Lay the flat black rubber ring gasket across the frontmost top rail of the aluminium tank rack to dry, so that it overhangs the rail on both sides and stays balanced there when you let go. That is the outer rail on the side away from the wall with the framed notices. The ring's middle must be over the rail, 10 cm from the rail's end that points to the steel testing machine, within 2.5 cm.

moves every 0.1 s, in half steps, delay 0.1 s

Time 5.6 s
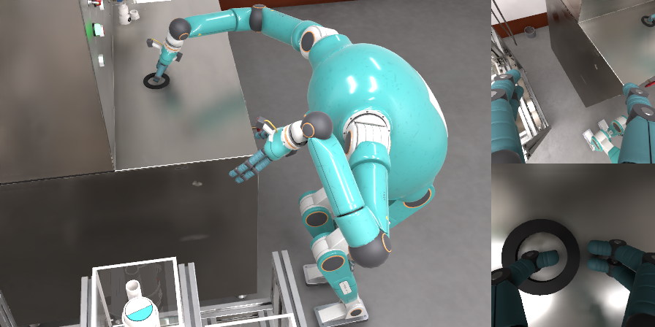C544 R424837714459589518519489598032t500475629i512524630m488524630e513794738 L502772537434567534539491592126t500575645i512426647m488426647e571785474

R500500500
hold
hold
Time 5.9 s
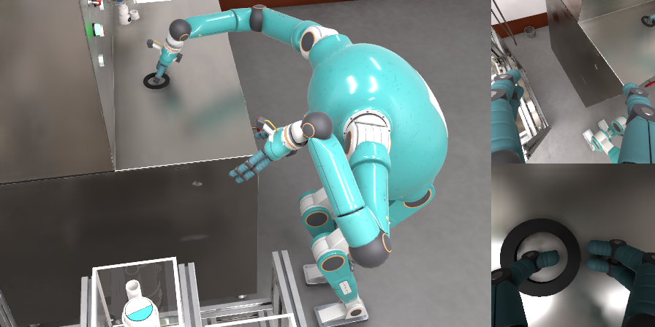C544 R424837714459589518519489598032t500475629i512524630m488524630e513794738 L502772537434567534539491592126t500575645i512426647m488426647e571785474

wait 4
Rt500504500i500495500m500496500
hold
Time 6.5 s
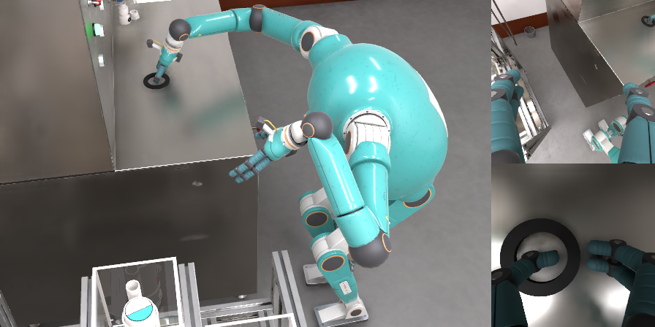C544 R424837714459589518519489598031t500476629i512523630m488524630e513794738 L502772537434567534539491592126t500575645i512426647m488426647e571785474

Rm500496500
Rt500503500i500495500m500496500
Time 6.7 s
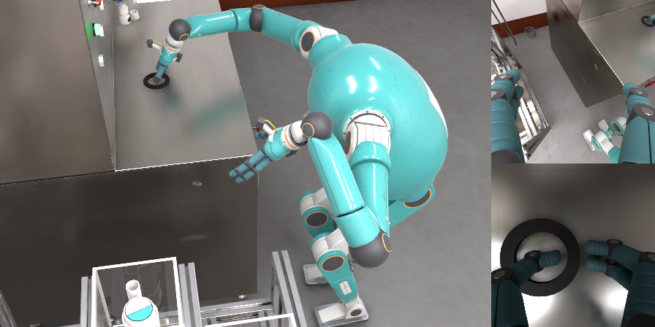C544 R424837714459589518519489598025t500479629i512520630m488521630e513794738 L502772537434567534539491592126t500575645i512426647m488426647e571785474

Ri500495500m500496500
Rt500503500m500496500
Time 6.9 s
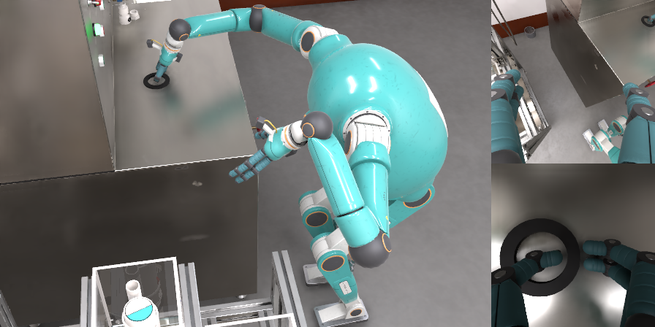C544 R424837714459589518519489598021t500480630i512517630m488519630e513794738 L502772537434567534539491592126t500575645i512426647m488426647e571785474

Rt500503500i500495500m500496500
Rt500504500i500495501m500496501
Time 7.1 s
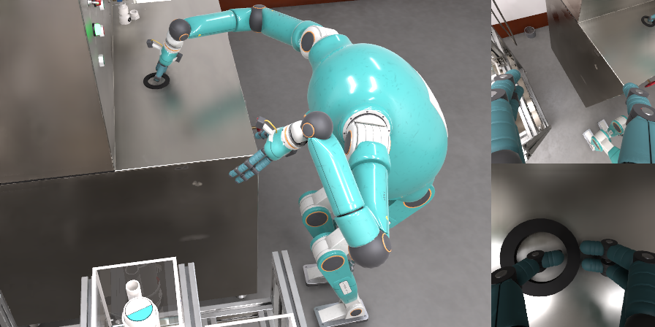C544 R424837714459589518519489598017t500482630i512515630m488516630e513794738 L502772537434567534539491592126t500575645i512426647m488426647e571785474

Rt500504500m500496501
Rt500504500i500495500m500496501
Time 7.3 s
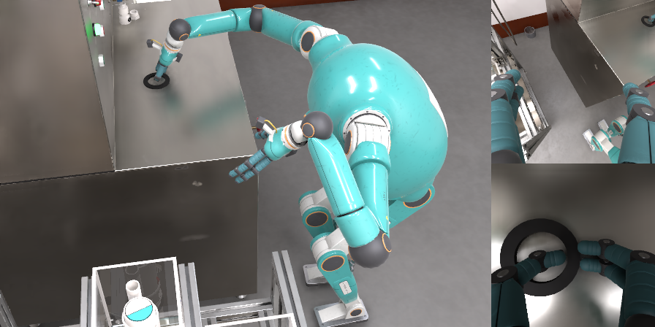C544 R424837714459589518519489598012t500484630i512512631m488514630e513794738 L502772537434567534539491592126t500575645i512426647m488426647e571785474

Rt500504499i500494499m500495500
Rt500499500i500494500m500499500
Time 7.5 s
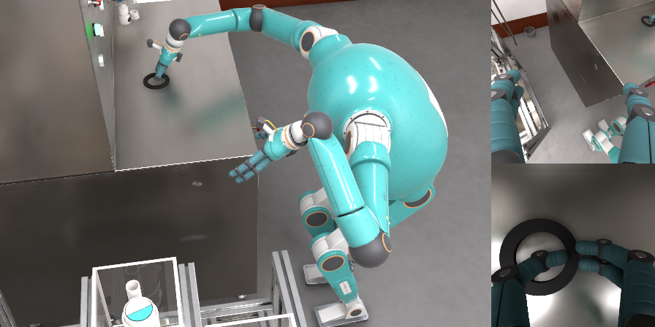C544 R424837714459589518519489598009t500485630i512509631m488513631e513794738 L503772537434567534539491592126t500575645i512426647m488426647e571785475

Ri500495500
Rt500504497i500499498m500497498
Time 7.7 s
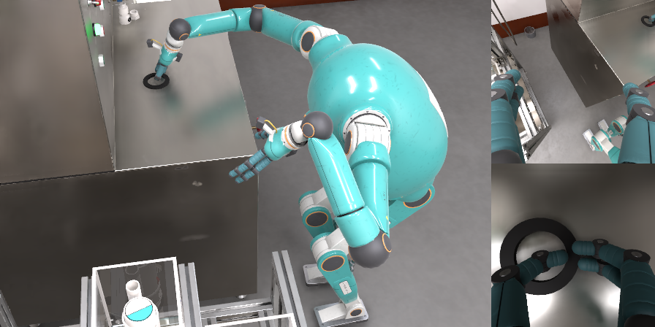C544 R424837714459589518519489598008t500485630i512506631m488513631e513794738 L502772537434567534539491592126t500575645i512426647m488426647e571785475

Rt500508496i500497497m500494497
R500504500t500509495i500497497m500493497
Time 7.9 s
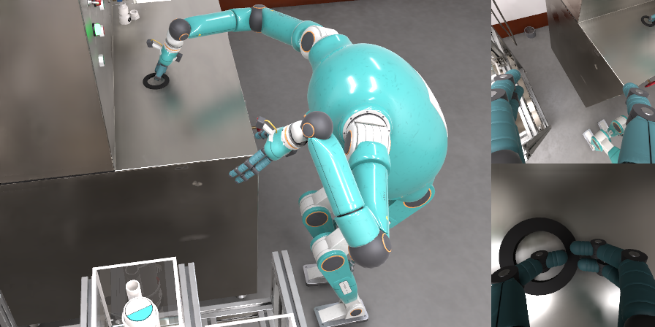C544 R424837714459589518519489598006t500486629i512505629m488513630e513794738 L502772537434567534539491592126t500575645i512426647m488426647e571785475

Rt500509495i500496498m500492497
Rt500509495m500490496
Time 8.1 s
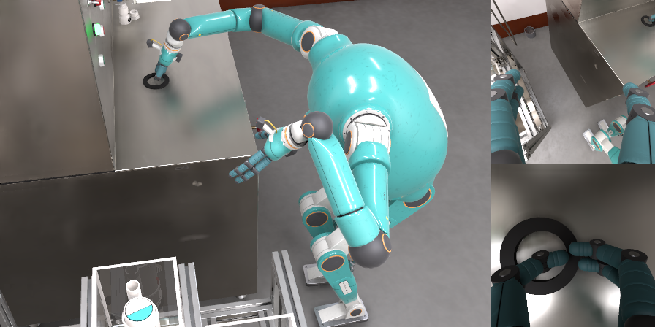C544 R424837714459589518519489598005t500486630i512503628m488513630e513794738 L503772537434567534539491592126t500575645i512426647m488426647e571785475

Rt500510495i500498499
Rt500510494i500498499m500489496
hold
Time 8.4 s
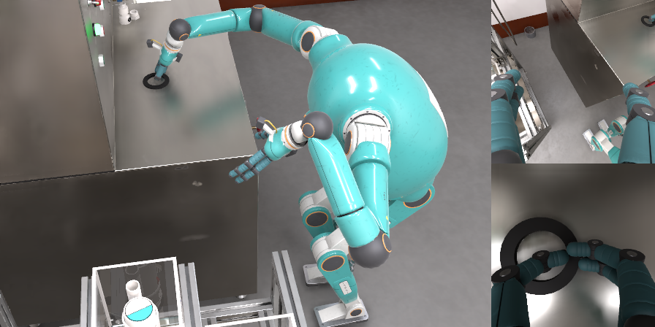C544 R424837714459589518519489598003t500487630i512501627m488514631e513794738 L503772537434567534539491592126t500575645i512426647m488426647e571785475

hold
R500494502
R500486502
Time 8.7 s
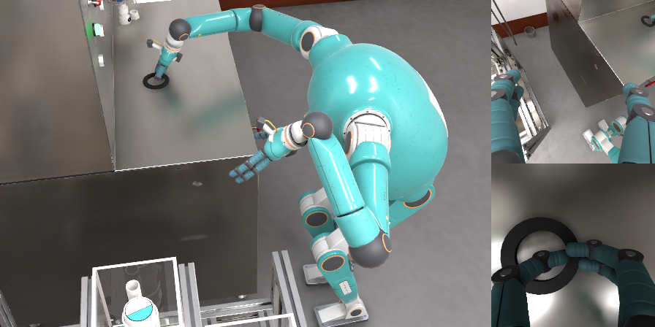C544 R424837714459589518519489598003t500487630i512500627m488514631e513794738 L503772537434567534539491592126t500575645i512426647m488426647e571785474

R500474498500500500500t500509495i500500501
R501466494t500506497i500502502m500490496
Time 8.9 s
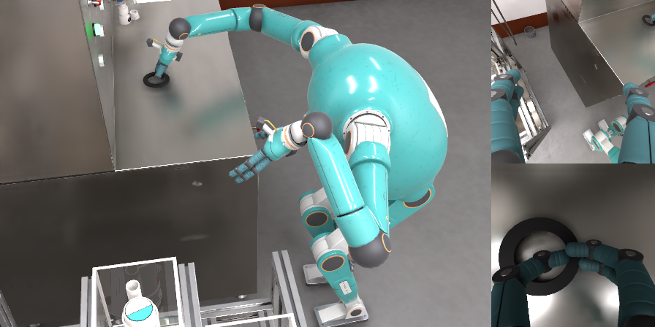C544 R424835714459590518519489598003t500487630i512500627m488514632e513793738 L502772537434567534539491592126t500575645i512426647m488426647e571785474

R502460489t500505497i500503502m500491496
R504462487
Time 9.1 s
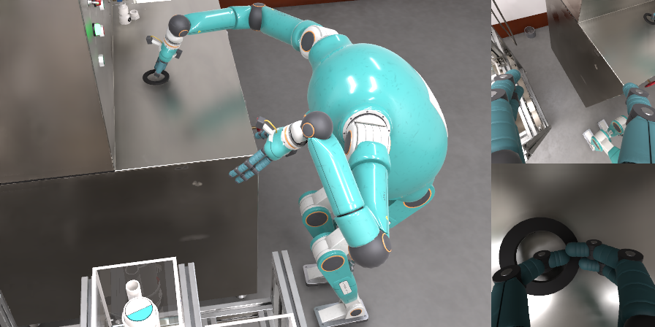C544 R424831713459589518519489598003t500487631i512501628m488514632e512791738 L502772537434567534539491592126t500575645i512426647m488426647e571785474

R503476491
hold
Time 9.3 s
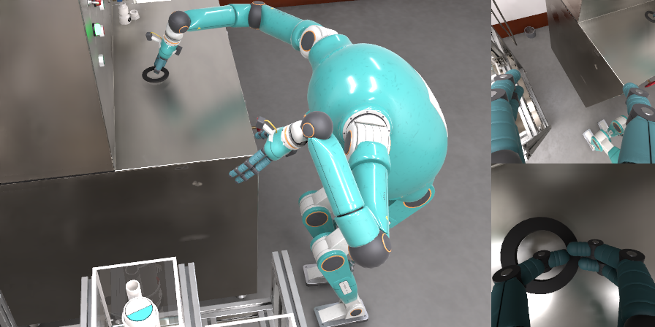C544 R424827712459589518519489598004t500487631i512502629m488514632e512790737 L502772537434567534539491592126t500575645i512426647m488426647e571785475

hold
hold
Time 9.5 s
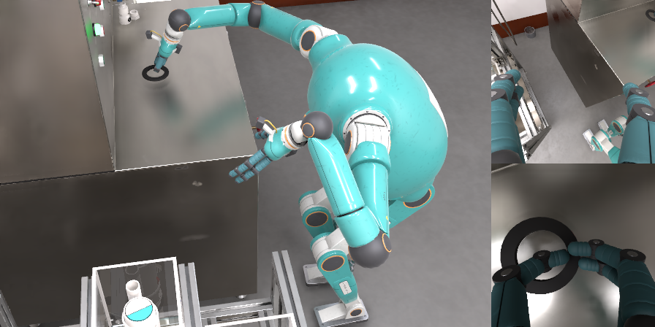C544 R425827712459589518519489598004t500487631i512503629m488514632e512790737 L502772537434567534539491592126t500575645i512426647m488426647e571785474

R505498485
R510496468500498500500
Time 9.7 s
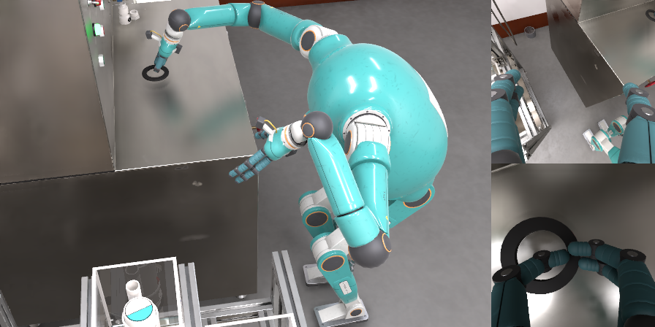C544 R425827711459589518519489598004t500487631i512503629m488514632e512790737 L502772537434567534539491592126t500575645i512426647m488426647e571785475

R513494451500494502500
R519494436501490506500
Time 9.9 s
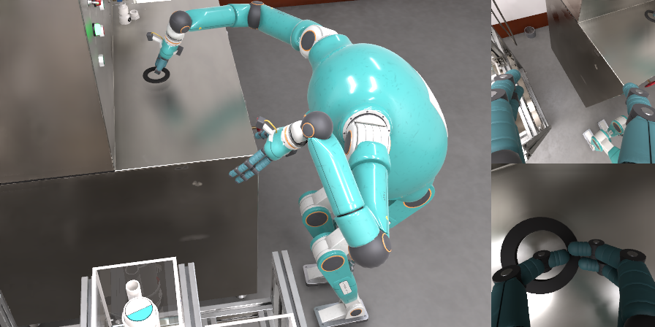C544 R426826705458589517517489598004t500487631i512503629m488514632e511791737 L502772537434567534539491592126t500575645i512426647m488426647e571785474

R524494420501484506500
R528494409501482506500
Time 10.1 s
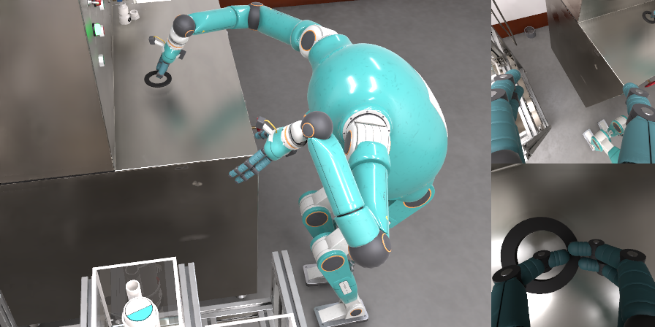C544 R429825697455588516512489599004t500487631i512503629m488514632e510791736 L502772537434567534539491592126t500575645i512426647m488426647e571785475

R529496403501480506500
R529498401501478504500e475526472
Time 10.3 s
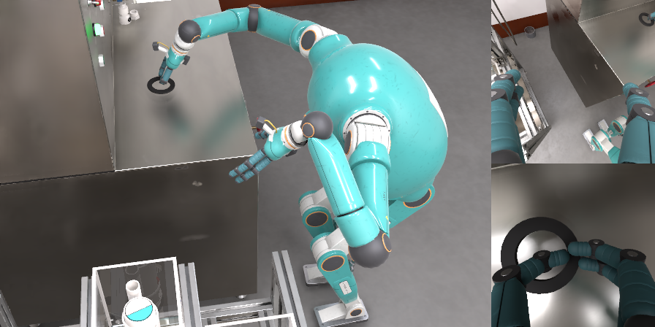C544 R432825686452587513505488599004t500487631i512503629m488514632e508793734 L502772537434567534539491592126t500575645i512426647m488426647e571785474

R529500401498478500500
R529502401500480498500
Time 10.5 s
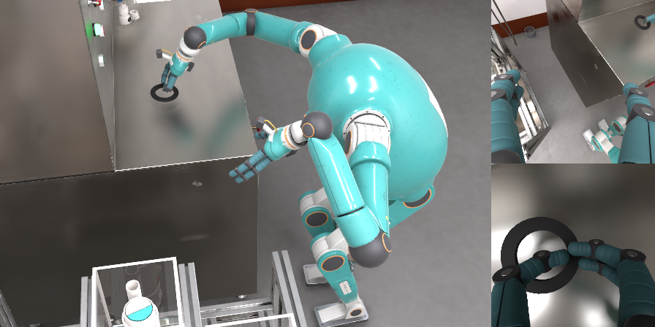C544 R436824675450586508497489599004t500487631i512503629m488514632e504796730 L502772537434567534539491592126t500575645i512426647m488426647e571785474

R527504402501480496500
R527508402501480494500
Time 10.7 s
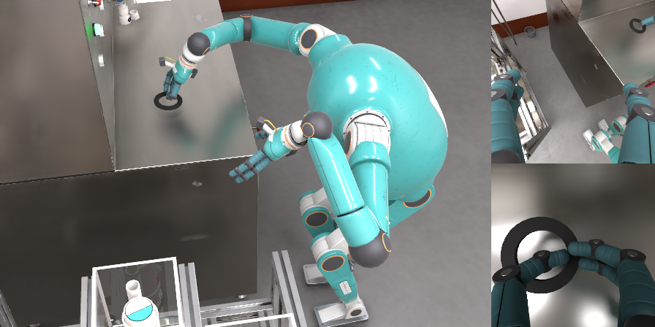C544 R439825665451587505489488599004t500487631i512503629m488514632e500798725 L502772537434567534539491592126t500575645i512426647m488426647e571785474

R527514404501480492500e460502450
R526520410501482492500e462496448
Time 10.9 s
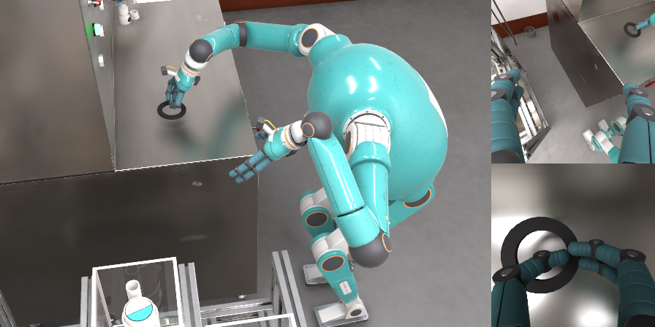C544 R442826654453588502481488598004t500487631i512503629m488514632e495799719 L502772537434567534539491592126t500575645i512426647m488426647e571785474

R523526425501486492500e471502454
R517530438499490494500t500505497e477498464
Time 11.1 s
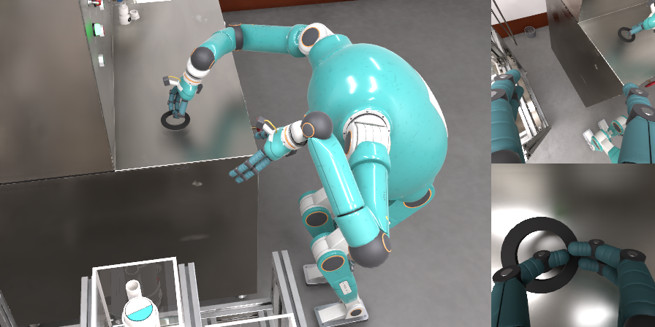C544 R445829645456590500476488596004t500487631i512503629m488514632e492799713 L502772537434567534539491592126t500575645i512426647m488426647e571785474

R511526457499494496500e486498476
R508520474
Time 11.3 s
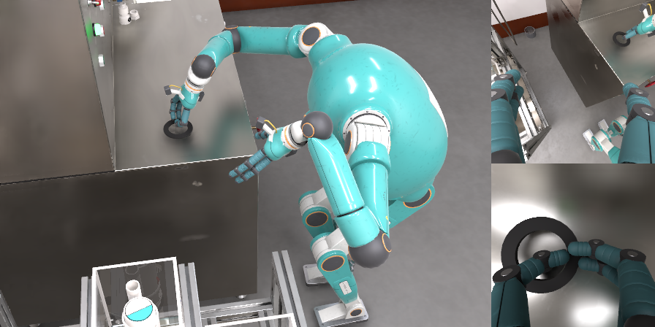C544 R446832640457590499473488596004t500487631i512503629m488513632e490799711 L502772537434567534539491592126t500575645i512426647m488426647e571785474

R504510489
hold
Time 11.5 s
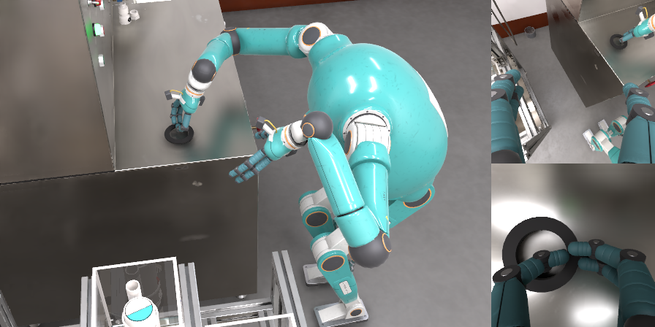C544 R447833639457590499473489596004t500487631i512503629m488513632e490799709 L502772537434567534539491592126t500575645i512426647m488426647e571785475

hold
R500500500
hold
R500506500
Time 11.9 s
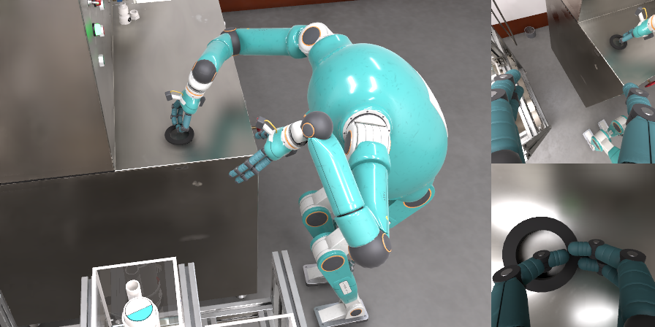C544 R447833639457590499473489596004t500487631i512503629m488513632e490799710 L502772537434567534539491592126t500575645i512426647m488426647e571785475

R500510500
R500510500
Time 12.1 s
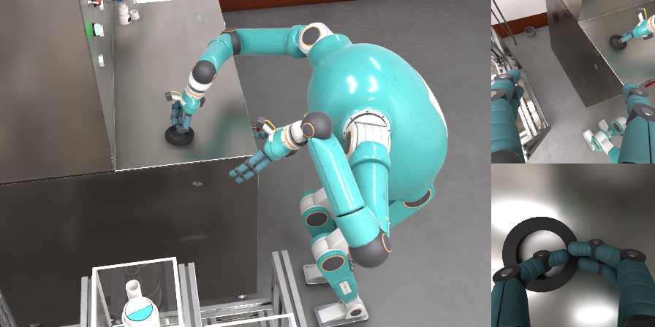C544 R447835639457590499473489596004t500487631i512503629m488513632e490800710 L502772537434567534539491592126t500575645i512426647m488426647e571785475

R500510500
R500512500
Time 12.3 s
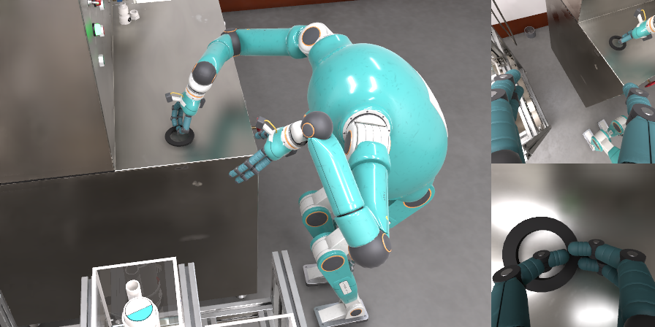C544 R447836639457590499473489596004t500487631i512503629m488513632e490800710 L502772537434567534539491592126t500575645i512426647m488426647e571785475

R500512500
R500500500
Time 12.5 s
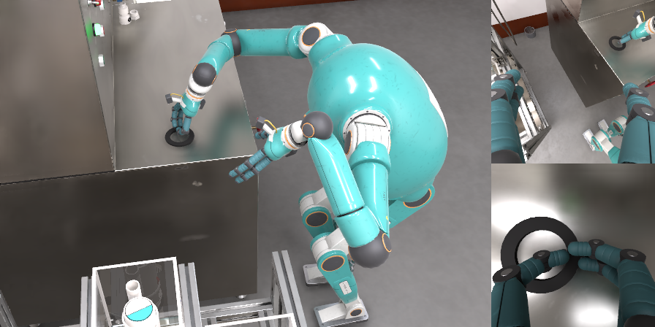C544 R447836639457590498473489596004t500487631i512503629m488513632e491801710 L503772537434567534539491592126t500575645i512426647m488426647e571785475

Rt500506496i500499499m500491495
hold
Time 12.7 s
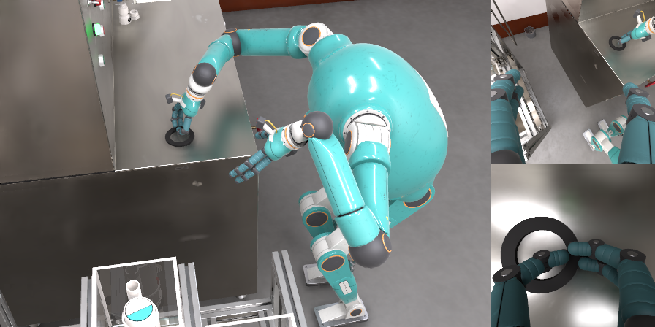C544 R447836639457590498473489596004t500487631i512503629m488513632e490801710 L502772537434567534539491592126t500575645i512426647m488426647e571785475

Ri500499500
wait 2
Rt500506497m500491496
Rt500503499m500496498
Rt500499500m500501500
Rt500498500i500502500m500502500
Rt500496500i500504500m500503500
Rt500495500i500505500m500504500
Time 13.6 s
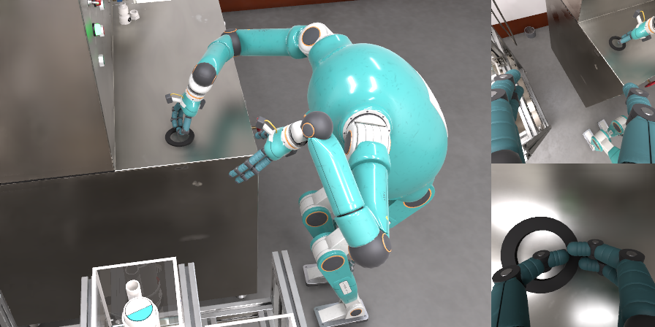C544 R447836639457590498473489596006t500486631i512503629m488515632e490801710 L502772537434567534539491592126t500575645i512426647m488426647e571785475

Rt500492499i500515501m500508499
Rt500495499i500514502m500505499
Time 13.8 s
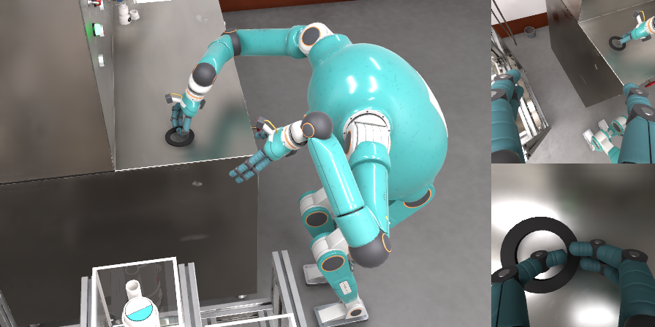C544 R447836639457590498473489596012t500482631i512506628m488517632e490801710 L502772537434567534539491592126t500575645i512426647m488426647e571785475

Rm500502499
Ri500506501
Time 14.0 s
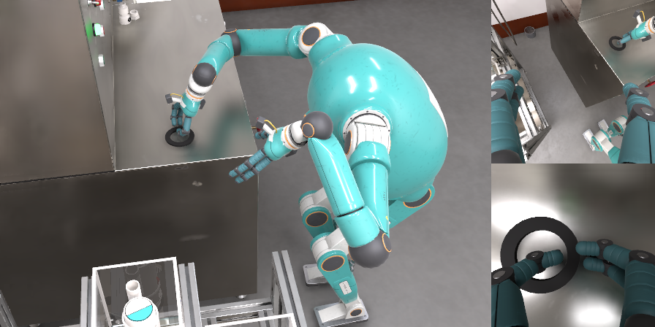C544 R447836639457590498473489596023t500478630i512516630m488521631e490801710 L502772537434567534539491592126t500575645i512426647m488426647e571785475

hold
hold
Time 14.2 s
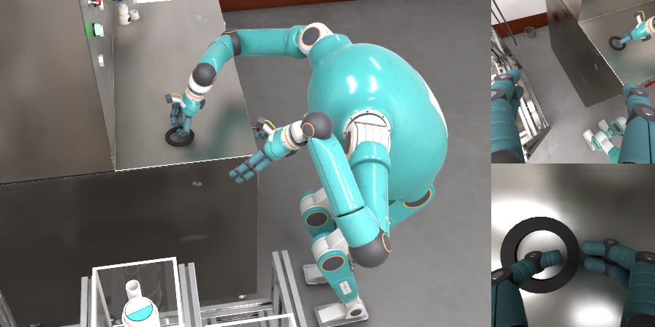C544 R447836639457590498473489596024t500478630i512519630m488520631e490801710 L502772537434567534539491592126t500575645i512426647m488426647e571785475

Rt500501500
hold
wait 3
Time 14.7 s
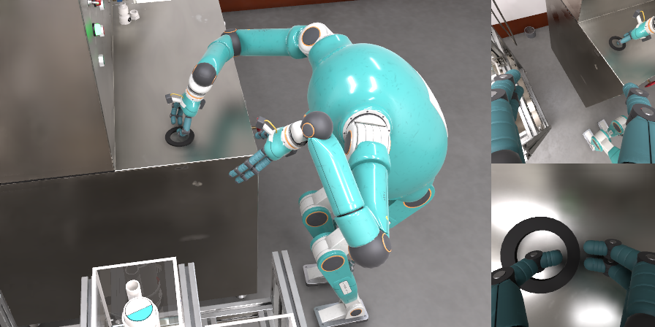C544 R447836639457590498473489596024t500479630i512520630m488520631e490801710 L502772537434567534539491592126t500575645i512426647m488426647e571785475

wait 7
R500488500t500497500i500503500m500503500 L499504504502502498500t500494500i500506500m500506500
R500474502t500496500i500504500m500504500 L496508509503504495500t500488500i500512500m500512500
